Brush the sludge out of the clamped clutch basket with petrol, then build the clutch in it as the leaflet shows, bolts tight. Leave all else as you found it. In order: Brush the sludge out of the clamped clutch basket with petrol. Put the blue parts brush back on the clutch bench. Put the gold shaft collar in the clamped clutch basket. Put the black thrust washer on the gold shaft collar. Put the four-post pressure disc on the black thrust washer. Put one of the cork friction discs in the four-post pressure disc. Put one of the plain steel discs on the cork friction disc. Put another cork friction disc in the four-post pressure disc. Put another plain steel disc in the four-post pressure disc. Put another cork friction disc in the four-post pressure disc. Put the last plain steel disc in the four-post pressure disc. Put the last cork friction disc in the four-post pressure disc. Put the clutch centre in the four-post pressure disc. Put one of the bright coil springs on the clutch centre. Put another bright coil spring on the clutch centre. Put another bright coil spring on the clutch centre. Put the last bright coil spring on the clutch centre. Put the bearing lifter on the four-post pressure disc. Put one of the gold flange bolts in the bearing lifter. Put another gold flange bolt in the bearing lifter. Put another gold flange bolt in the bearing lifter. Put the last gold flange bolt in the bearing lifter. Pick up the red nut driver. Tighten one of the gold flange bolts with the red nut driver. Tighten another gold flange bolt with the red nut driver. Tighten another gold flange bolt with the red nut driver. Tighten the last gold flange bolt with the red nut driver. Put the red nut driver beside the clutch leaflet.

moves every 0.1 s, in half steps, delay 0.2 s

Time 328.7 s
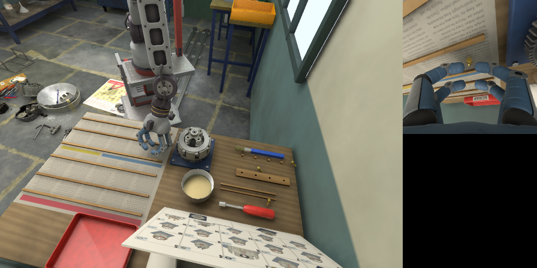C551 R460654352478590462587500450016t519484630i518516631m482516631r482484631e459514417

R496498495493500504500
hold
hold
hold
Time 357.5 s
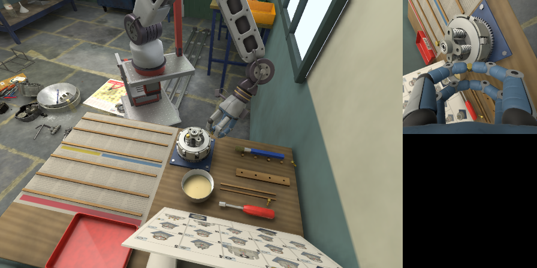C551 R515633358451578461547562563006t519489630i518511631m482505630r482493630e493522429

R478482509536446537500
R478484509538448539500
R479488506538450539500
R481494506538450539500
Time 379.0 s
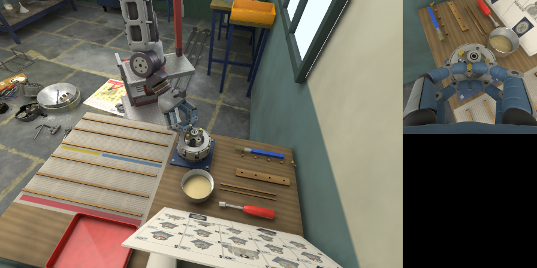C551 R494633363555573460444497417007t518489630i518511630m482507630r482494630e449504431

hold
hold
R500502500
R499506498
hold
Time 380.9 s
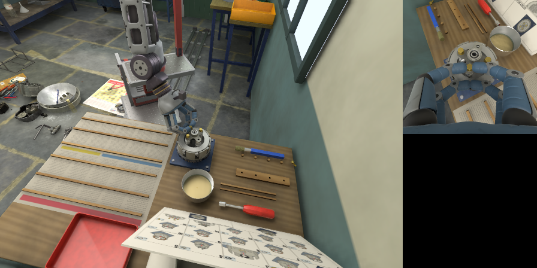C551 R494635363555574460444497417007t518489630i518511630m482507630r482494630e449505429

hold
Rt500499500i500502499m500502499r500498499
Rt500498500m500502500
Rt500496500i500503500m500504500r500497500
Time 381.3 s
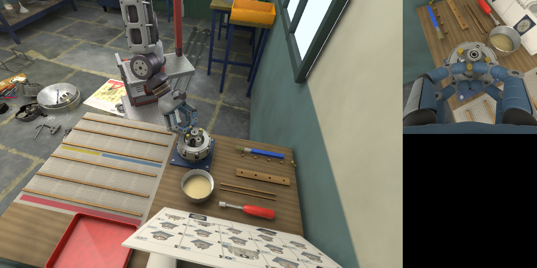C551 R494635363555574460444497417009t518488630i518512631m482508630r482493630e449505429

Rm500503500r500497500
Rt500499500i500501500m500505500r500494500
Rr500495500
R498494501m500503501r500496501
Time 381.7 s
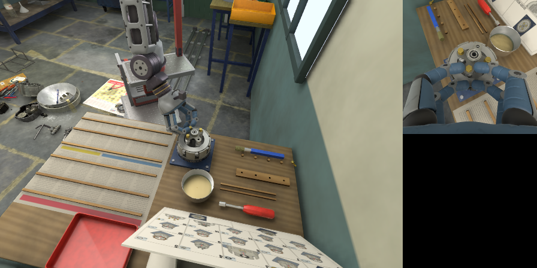C551 R494635363555574460444497417015t518484630i518515630m482511630r482490630e449505429

R497484503
R495476504
R495476504
R497482503i500500501
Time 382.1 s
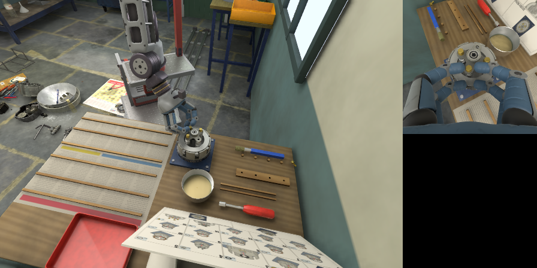C551 R493633363555573460444497417015t518485630i518515630m482514630r482486630e449504431

R499490502
hold
hold
hold
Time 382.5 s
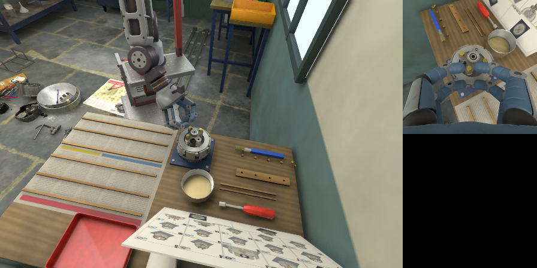C551 R492629364555574460444497417015t518485630i518515631m482514631r482485631e447502435

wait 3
R504488499495492506500t500497501i500503500m500504500r500496500
R510476497487480514500t500493501i500507500m500508500r500493500
R524476497480464523500t500490501i500510500m500511500r500490500
R540486494472450531500t500489502i500512500m500512500r500488500
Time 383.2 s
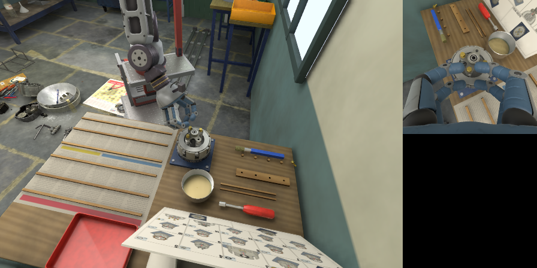C551 R493627364554574461448493415017t518483630i518516631m482516631r482484631e447501436

R556492492468444534500t500492500m500509500
R568498490468442534500r500494500
R576502490470440534500t500498499
R580506489470438534500
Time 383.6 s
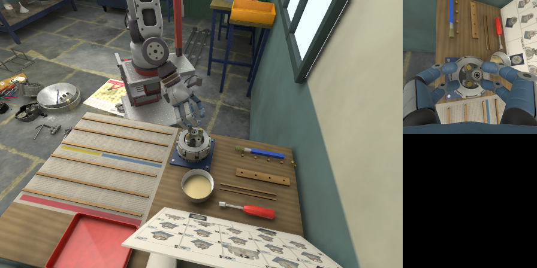C551 R502625362551578464486466407041t518471632i518528631m482528631r482472631e451501438

R582508488472438533500
R586510489472438531500
R588512489473438529500
R591514490475436528500
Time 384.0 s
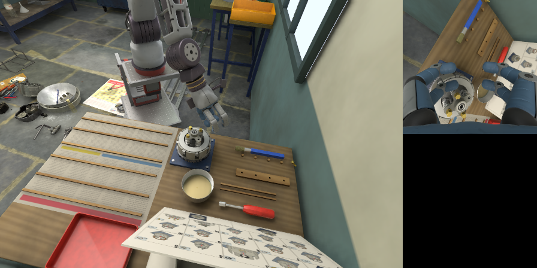C551 R517626360546583469532452419043t518470631i518529631m482530631r482470631e460504435

R590518488475434528500
R592518487475434528500
R592520487477434528500
R591522490478434525500
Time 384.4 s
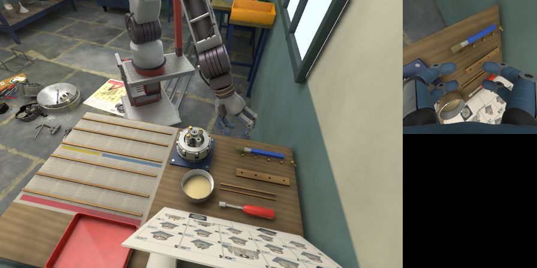C551 R539630357541588474578452461043t518470631i518529631m482530631r482470631e471510430

R588526489478432525500
R588526489480432525500
R586530489481432522500
R585532490481430520500
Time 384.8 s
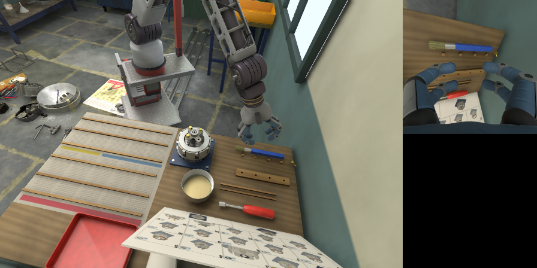C551 R559635355535591479594467513043t518470631i518529631m482530631r482470631e485520424

R581534491483430520500
R574536491485430519500
R564542492485430519500
R552544491486436517500
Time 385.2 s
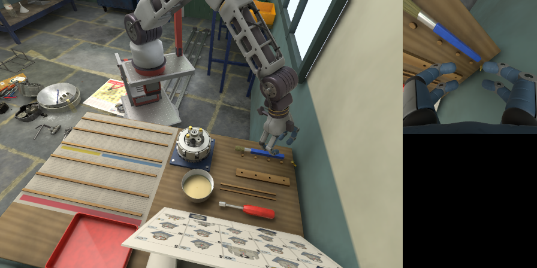C551 R577642352529594484577486562043t518470631i518529631m482530631r482470631e498534419

R536542496491454511500
R522534498495476506500
R512520497498490501500
R506510498
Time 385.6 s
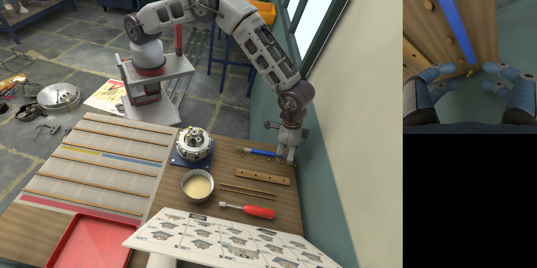C551 R586651351525596488547499588043t518470631i518529631m482530631r482470631e507549415

hold
R500500500500500500500
hold
hold
hold
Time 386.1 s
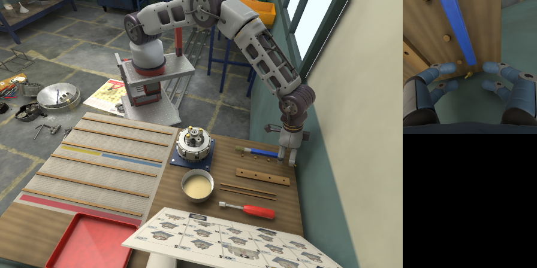C551 R588653351525596488544500590043t518470631i518529631m482530631r482470631e509552415

Rm500498501r500502501
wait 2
Rm500498501r500502501
hold
Rm500498501r500502501
hold
Rm500498501r500502501
hold
Rm500498501r500502501
hold
Rm500498501r500502501
hold
Rm500498501r500502501
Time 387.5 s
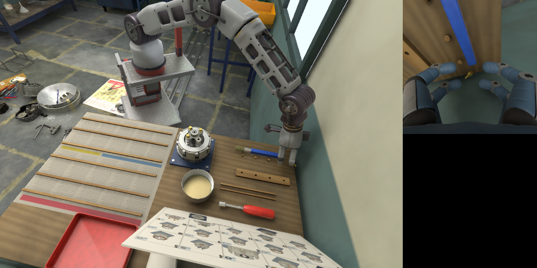C551 R588653351525596488544500590043t518470631i518529631m482524634r482476634e509552415

Rm500498501r500502501
hold
Rm500498501r500502501
Rm500498501r500502501
hold
Rm500498501r500502501
Rm500498501r500502501
hold
Rm500498501r500502501
Rm500498501r500502501
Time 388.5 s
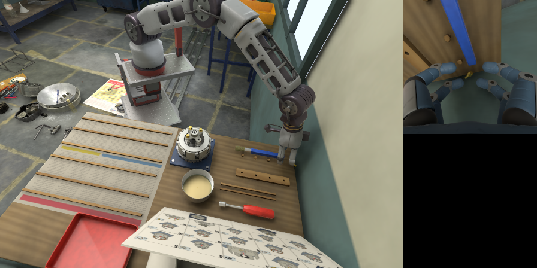C551 R588653351525596488544500590043t518470631i518529631m482519637r482481637e509552415

hold
Rm500498501r500502501
R502504499500498500500
R503510497501498502500m500498501r500502501
R503512497501498502500
R504510499501498502500m500498501r500502501
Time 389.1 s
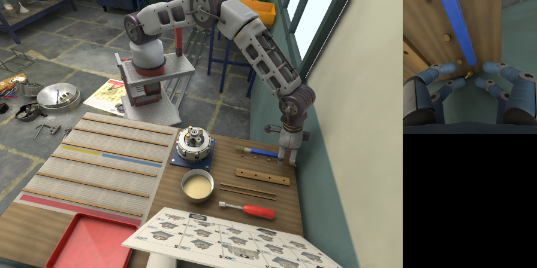C551 R588653350525596488543500590043t518470631i518529631m482517638r482483638e509553415

R502506499
Rm500498501r500502501
hold
Rm500498501r500502501
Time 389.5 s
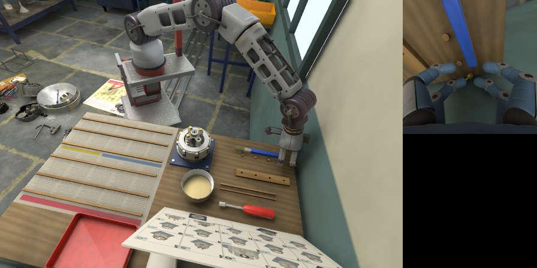C551 R588655350524597489543500590043t518470631i518529631m482515639r482485639e510555414

hold
Rm500498501r500502501
hold
Rm500498501r500502501
hold
Rm500498500r500502500
Rm500503501r500497501
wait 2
Rm500502501r500498501
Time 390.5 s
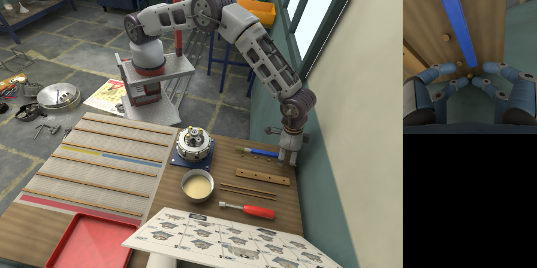C551 R588655350524596489543500590043t518470631i518529631m482511641r482489641e510555414

hold
Rm500501501
Rr500499501
Rm500501501
hold
Rm500501501r500499501
hold
Rm500501501
Rr500499501
R500502500m500501501
R501504498501500502500
R503506497501500504500m500501501r500499501
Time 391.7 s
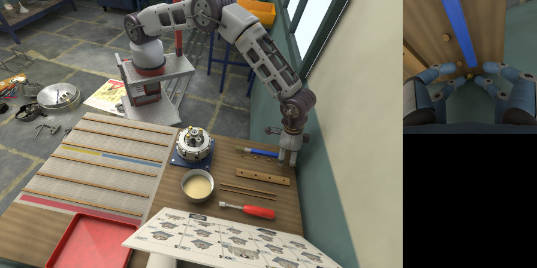C551 R588655350524596489543500590043t518470631i518529631m482517645r482483644e510555414

R504508499m500501501
R504508499501500502500
R502508499m500501501r500499501
R502506499
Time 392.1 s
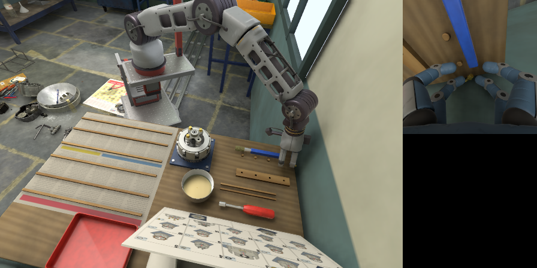C551 R589656350522597489543500590043t518470631i518529631m482518646r482482645e511558413

Rr500499501
R500502500
hold
Rm500501500
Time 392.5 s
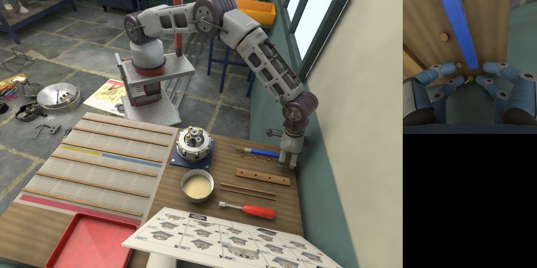C551 R589658349521597490543500590043t518470631i518529631m482519647r482481646e511559413

hold
Rr500499500
hold
hold
Rm500498500r500502500
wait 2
Rm500500501r500500501
Rm500501501
Rr500499501
hold
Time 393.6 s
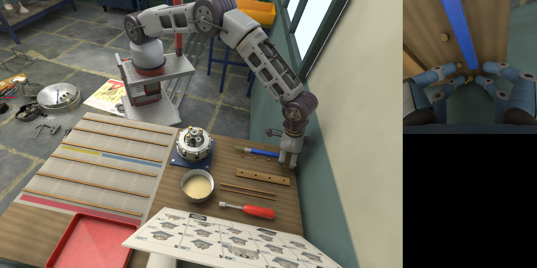C551 R589658349522597489543500590043t518470631i518529631m482518646r482482647e511559413

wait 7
Rm500497501r500503501
hold
Rm500498500r500502500
Rr500501500
Rm500501500r500499500
Rm500499500r500501500
hold
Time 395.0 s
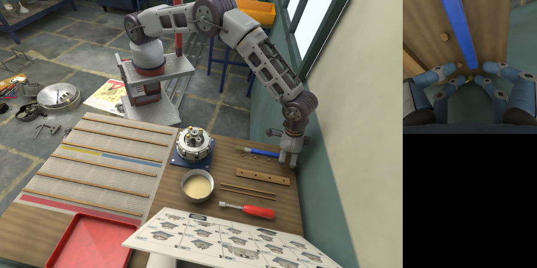C551 R589657349522597489543500590043t518470631i518529631m482516647r482484647e511559413

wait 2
Rm500497501r500503501
hold
Rm500498500r500502500
Rm500499500r500501500
Rm500501500r500499500
Rm500502501
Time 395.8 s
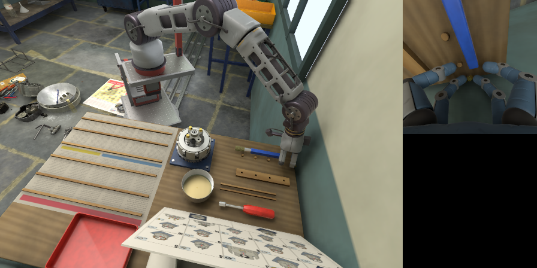C551 R589657349522597489543500590043t518470631i518529631m482514648r482485648e511559413

hold
hold
hold
R498502501r500500501
R496502499r500501500
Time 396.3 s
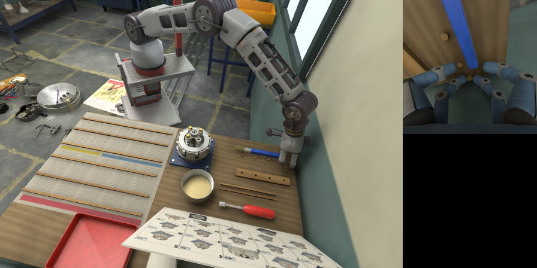C551 R589657349522597489543500590043t518470631i518529631m482513648r482485648e511559413

R496502499
R496502499r500501500
R494500500
R494500500
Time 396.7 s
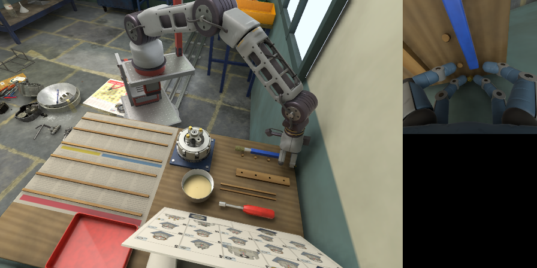C551 R589657349522597489543500590043t518470631i518529631m482514648r482486648e511558413

hold
hold
Rm500502500r500504499
Rm500495499
Rr500504499
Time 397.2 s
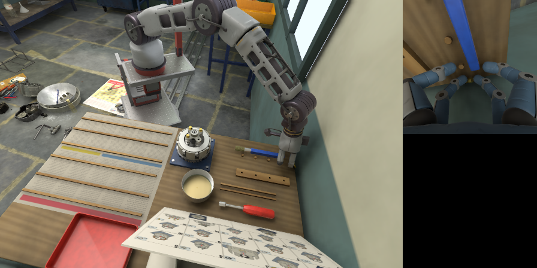C551 R588657349522597490543500590043t518470631i518529631m482515649r482487648e510557413

Rm500495499r500503499
Rm500498499
hold
hold
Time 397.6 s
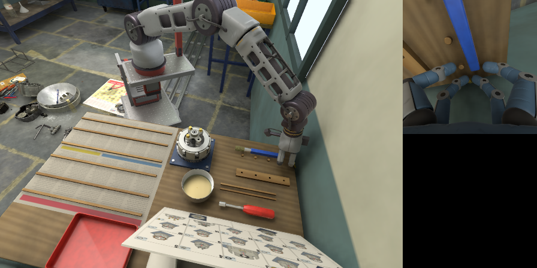C551 R588657349522597490543500590043t518470631i518529631m482511648r482491647e510558413

hold
hold
hold
hold
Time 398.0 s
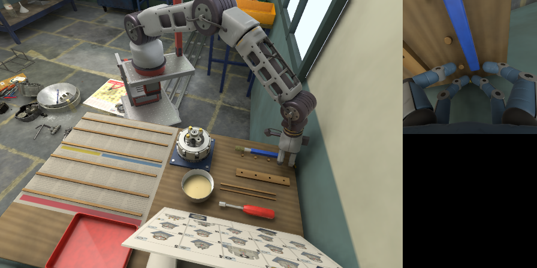C551 R588657349522597490543500590043t518470631i518529631m482510647r482491647e510558413

hold
hold
Rm500502500r500498500
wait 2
Rm500502500r500498500
Rm500502500r500498500
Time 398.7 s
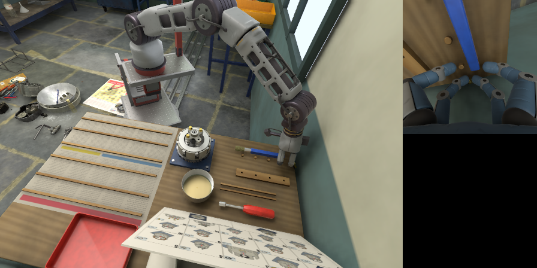C551 R588657349522597490543500590043t518470631i518529631m482512647r482490647e510558413

hold
Rm500502500r500498500
Rm500502500r500498500
hold
Rm500502500r500498500
Rr500498500
Rm500502500
Rr500498500
Rm500502500r500498500
Rr500498500
Rr500498500
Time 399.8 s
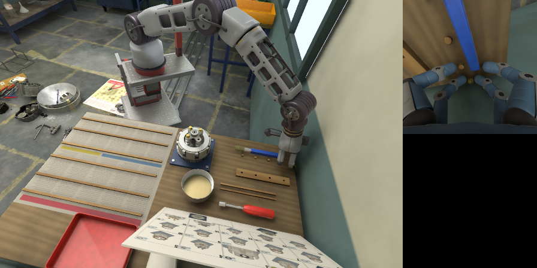C551 R588657349522597490543500590043t518470631i518529631m482517647r482485647e510558413

hold
R501500498500498500500
R503500497499498498500
R504500499499498498500
R504500499499498498500
R503502497499496496500
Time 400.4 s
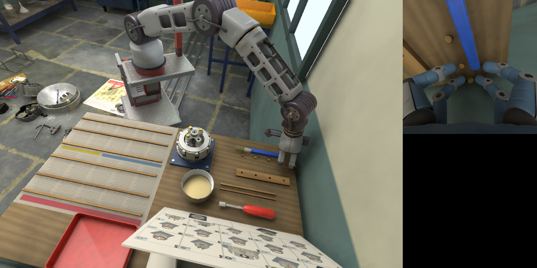C551 R588657349522597490542500591043t518470631i518529631m482518647r482483647e510558413

R503500497
R504498499499498498500
R504500499499498498500
hold
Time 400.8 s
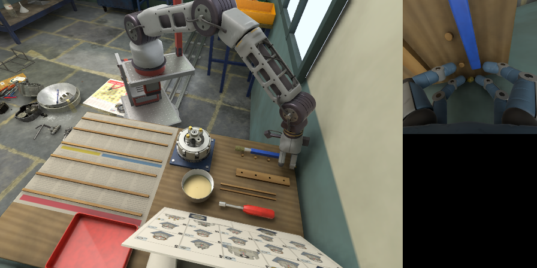C551 R589657349524596489540500592043t518470631i518529631m482518647r482483647e510558413

hold
R502500499
hold
hold
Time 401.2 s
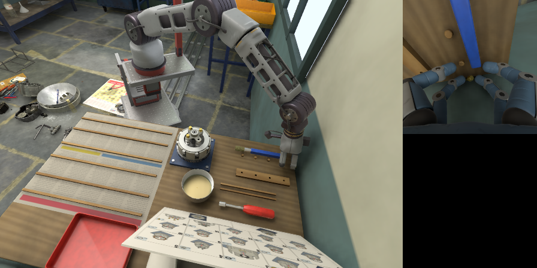C551 R589657348525596489539500592043t518470631i518529631m482518647r482483647e510558412

hold
Rm500498500r500502500
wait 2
Rm500498500r500502500
Rm500498500
Rm500498500r500502500
Rm500498500r500502500
Rm500497500r500502500
Rr500502500
